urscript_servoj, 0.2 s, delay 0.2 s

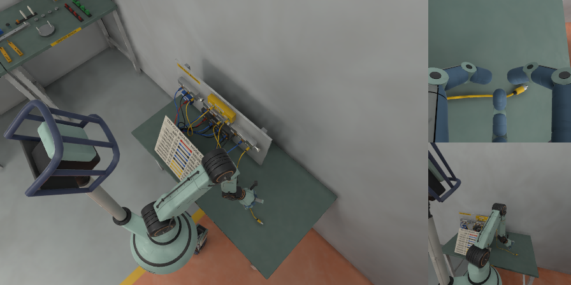R joints 36 42 133 29 -37 81, 321 -351 846, 25 -59 -77, -83 -54 14, 23, tips 0 -19 133, 17 9 133, -17 10 133. Torso joints 304. Base. Camera -56 -312 2278, 37 21 -90, 46 -89 -2
servoj([0.6208, 0.7263, 2.3165, 0.5051, -0.6490, 1.4105])
rq_move(214)
set_thumb([0.000, -0.019, 0.133])
set_index([0.017, 0.009, 0.133])
set_middle([-0.017, 0.010, 0.133])
set_torso([0.304])
set_base([0.000, 0.000, 0.0000])

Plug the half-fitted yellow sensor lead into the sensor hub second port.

servoj([0.6634, 0.8370, 2.1704, 0.9892, -0.5357, 1.1166])
rq_move(213)
set_index([0.016, 0.009, 0.133])
